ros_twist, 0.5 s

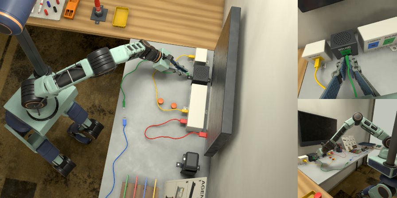R 467 565 57, 71 33 -62, 42 -91 1, 10. Base. Camera 735 -241 1721, -18 32 -93, 83 56 3

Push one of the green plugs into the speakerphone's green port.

twist: {linear: {x: 0.033, y: 0.013, z: 0.001}, angular: {x: 0.01, y: -0.02, z: 0.00}}
gripper: {position: 0.000}
cmd_vel: {linear: {x: 0.000, y: 0.000}, angular: {z: 0.000}}
